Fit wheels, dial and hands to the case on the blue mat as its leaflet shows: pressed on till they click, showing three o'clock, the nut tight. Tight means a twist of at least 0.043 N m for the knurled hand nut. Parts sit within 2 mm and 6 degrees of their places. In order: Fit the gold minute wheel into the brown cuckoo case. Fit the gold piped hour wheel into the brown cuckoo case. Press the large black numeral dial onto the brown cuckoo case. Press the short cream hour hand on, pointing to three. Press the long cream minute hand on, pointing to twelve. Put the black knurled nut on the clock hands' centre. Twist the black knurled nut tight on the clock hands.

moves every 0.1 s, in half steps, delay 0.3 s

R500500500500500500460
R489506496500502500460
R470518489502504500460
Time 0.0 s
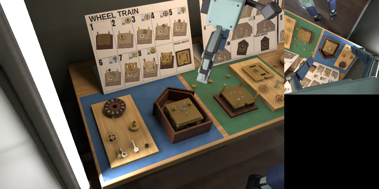C546 R542587362499600500454500411138e617488326

R446530484503510503460
R429540480505518505460
R419546476509522508460
R416548474510524508460
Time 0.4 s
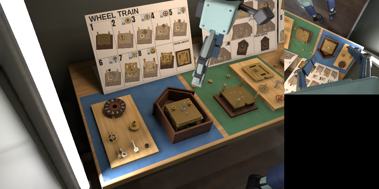C546 R538589361499600501451501413112e614488327

R414548473509524508460
R413548475509524508462
R413550475510524508500
R415550476510524508500
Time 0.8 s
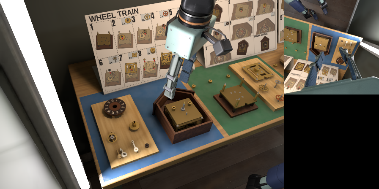C546 R520599356496600508437503422054e601492328

R417554478511524506500
R418560480511524506500
R421564485511524506500
R427568488511524506500
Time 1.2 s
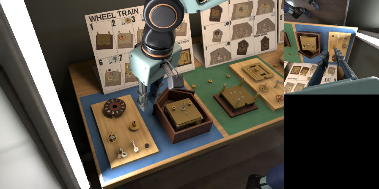C546 R501610350493599515424505436024e584501325

R435574496511522506500
R448578503511522504500
R467568509509518504500
R483550513507512504500
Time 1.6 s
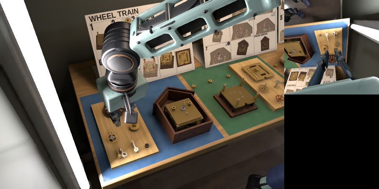C546 R484625347495597524413507451024e567515319

R494528509503508503500
R499512504502502502500
hold
hold
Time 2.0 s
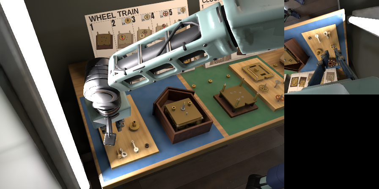C546 R478638349497595531407509463024e556529315

hold
R498504502
R496522501
R491542502498500502500
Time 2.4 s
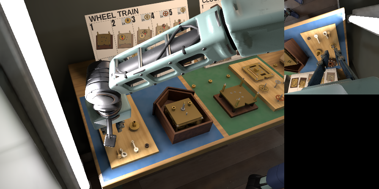C546 R478639349496595531407508463024e556530315

R491550504
R494542507
R497532505500498502500
R497520505
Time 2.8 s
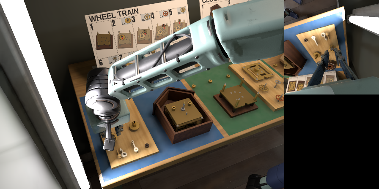C546 R476645350496595530407507463024e554533316

hold
R500502500
R500500500500500500477
R500500500
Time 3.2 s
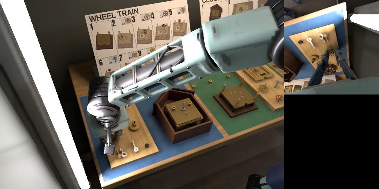C546 R476652351495595530408507462024e552537317

hold
hold
hold
hold
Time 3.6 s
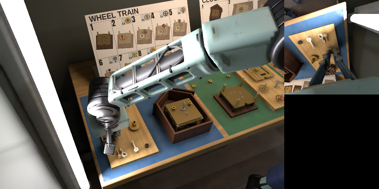C546 R476652351495595530408507462011e552538317

R500488500
R500472500
R504450501496500499500
R510434502492500498500
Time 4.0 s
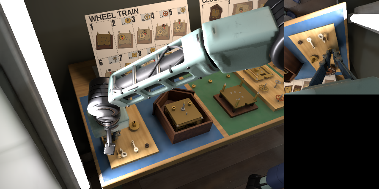C546 R476652351495595530408507462010e552538317

R528418510490500498500
R552418515488500497500
R573438520486500497500
R592462528489500496500
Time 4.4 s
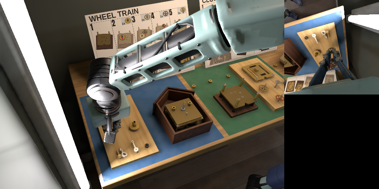C546 R477639351495596526408505462010e555531318

R600484532489502496500
R602496530487502495500
R604500531487500495500
R604500531489500496500
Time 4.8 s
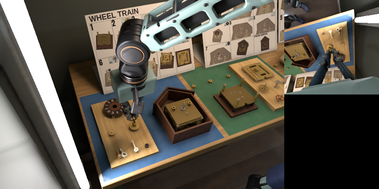C546 R495627356495598518408503461010e568514324

R604500531489500496500
R600502530489500496500
R590516528489500496500
R577530523489500496500
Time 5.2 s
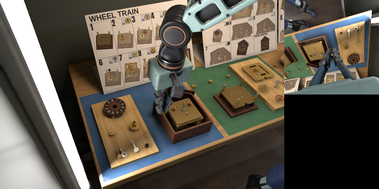C546 R518627363497600509408501461010e581504331

R546540512
R520540504497500497500
R504526501
hold
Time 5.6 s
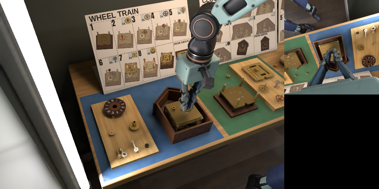C546 R536632368500600501408500461010e590499337

hold
hold
hold
hold
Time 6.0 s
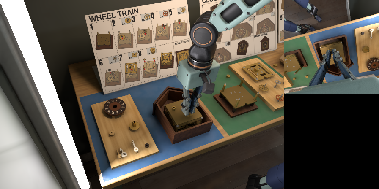C546 R537636368501600500408501461010e587501339

R497502503502500502500
R497506505501500504500
R499508504
R498508502
R498508500
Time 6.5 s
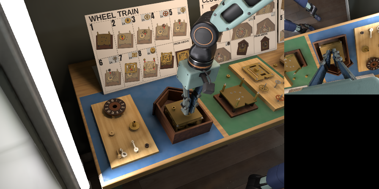C546 R537637369499600501408500461010e588501339

R500508500
R500510500
R500510500
R500510500
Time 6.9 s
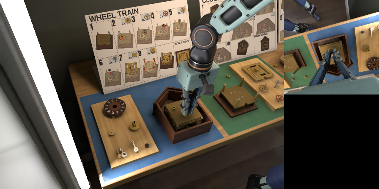C546 R536638369499600501408499461010e587502340

R500508500
R500504500
hold
hold
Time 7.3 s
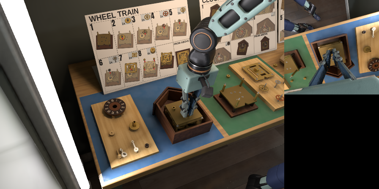C546 R536641369499600501408499461010e586503341

R500500500
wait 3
R500500500500500500514
R500500500500500500510
hold
hold
R500494500
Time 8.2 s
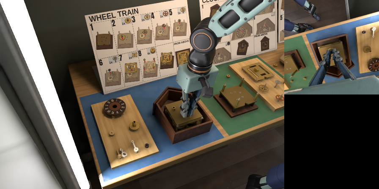C546 R536641369499600501408499461013e586503341

R500478500
R492458500
R472442498
R448446495500502500505
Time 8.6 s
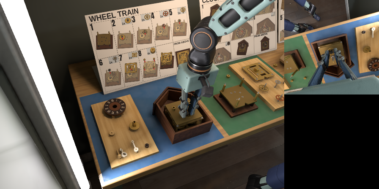C546 R536639369499600501408499461021e586503341

R426472492
R410494491500500498500
R402506489
R404512488
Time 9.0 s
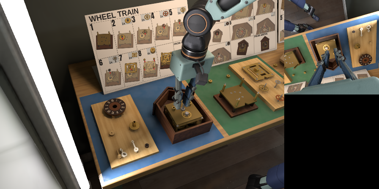C546 R528628369498600501408499462022e589500338

R406520488500502500500
R414530490
R430546493
R450552493500500502500
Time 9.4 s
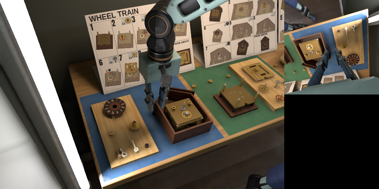C546 R507630366500600501408500462026e576509338

R474546496
R490534500
R498516502
hold
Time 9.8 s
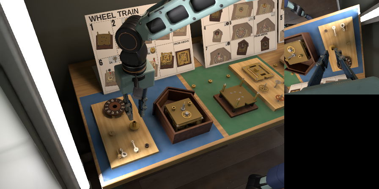C546 R494639365501600500407501462026e564522339

hold
hold
hold
R500518500
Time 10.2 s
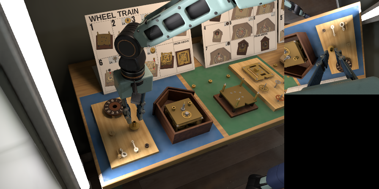C546 R493643365500600500407500462026e562525339

R500534500
R500532500
R500522500
R500510500
hold
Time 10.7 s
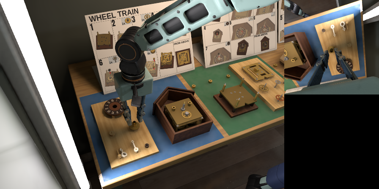C546 R493646365500600500407500462026e561527340

hold
R502500500500500500475
hold
hold
hold
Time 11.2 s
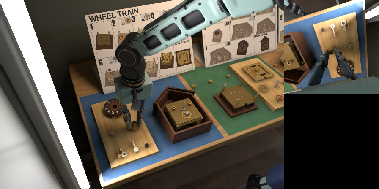C546 R493649365500600500407500462026e560528340

hold
hold
hold
hold
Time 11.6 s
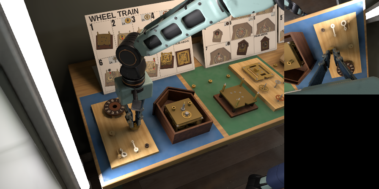C546 R493649365500600500407500462013e560528340

R500488500
R500474500
R502454500
R507438504
R525422507
R545420512
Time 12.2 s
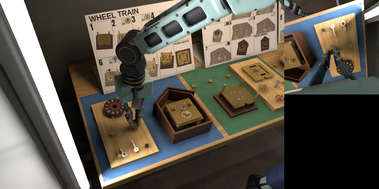C546 R493646365500600500407500462013e561527340

R568436517498500500500
R587458523
R597478525
R599492525
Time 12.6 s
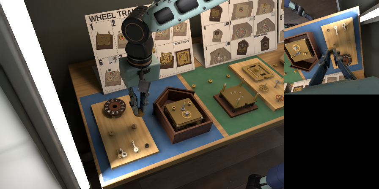C546 R499631366499600501407500462013e569516338

R595500525
R588504521
R565512514
R539518508
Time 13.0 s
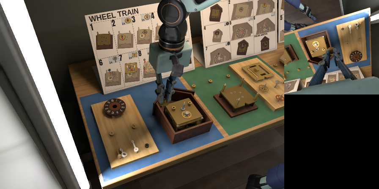C546 R519625372499600500407499462013e583504339

R515514505
hold
hold
hold
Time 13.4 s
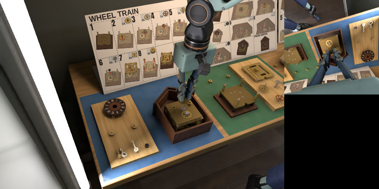C546 R534627375499600500407499462013e590500340

hold
R500502500
R500506500
R500510500
R500512500
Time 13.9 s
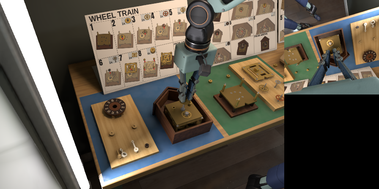C546 R534628375500600500407500462013e590500340

R500510500
R500510500
R500510500
R500510500
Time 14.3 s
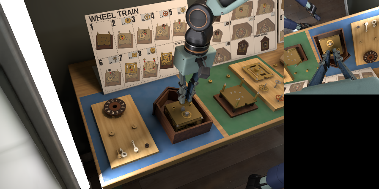C546 R534630375500600500407500462013e589501341

R500510500
R500510500
R500510500
R500510500
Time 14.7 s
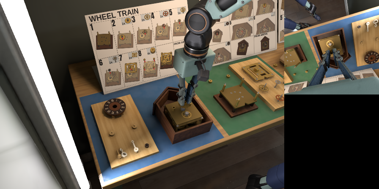C546 R534632375500600500407500462013e588502341

R500512500
R500512500
R500510500
R500508500
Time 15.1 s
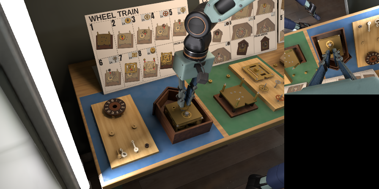C546 R534635375500600500407500462013e587503342

R500510500
R500510500
R500508500
R500500500
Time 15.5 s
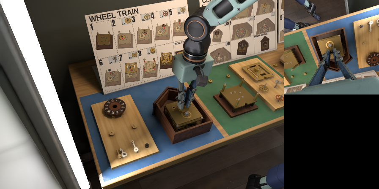C546 R534637375500600500407500462013e585504343

hold
hold
hold
hold
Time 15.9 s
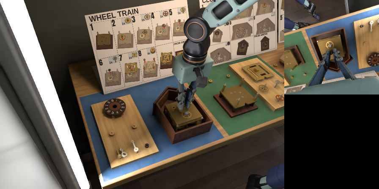C546 R534638375500600500407500462013e585504343

hold
R500500500500500500514
R500500500500500498508
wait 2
R500494500
R500474500
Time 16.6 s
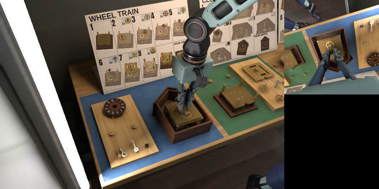C546 R534638375500600500407500462020e585504343

R489458502
R459456508
R430464511500500500540
R409484513500500500540
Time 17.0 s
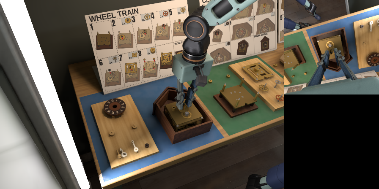C546 R534635375501600500407501462021e586503342

R401502513500500500540
R397510514500500500540
R397510514500500502540
R397508514502500502533
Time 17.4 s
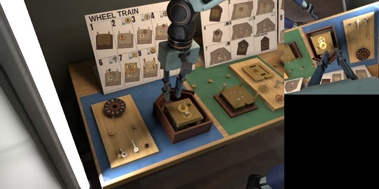C546 R521628377500600500407500462032e582506342

R399510515502500502500
R401520515
R407536515
R424554512
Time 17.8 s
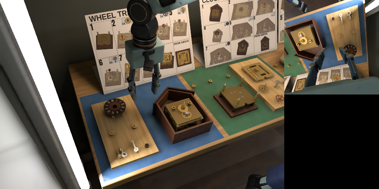C546 R498629381501600500407501462061e567521345

R445564507
R469558503
R487544503
R495520503
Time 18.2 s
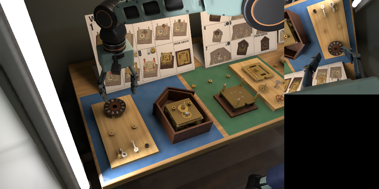C546 R479637384501600500407501463091e555543349

R500506500
hold
hold
hold
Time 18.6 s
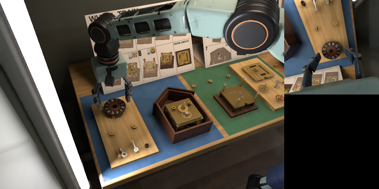C546 R475646385501600500407500463091e552554350

R502514502
R503526503
R502528500
R500518500
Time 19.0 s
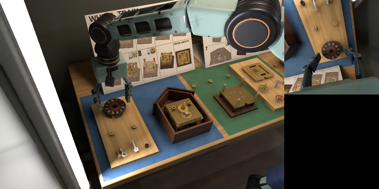C546 R475646385500600500407500463091e552553350

R500510500
hold
hold
R500500500500500500460
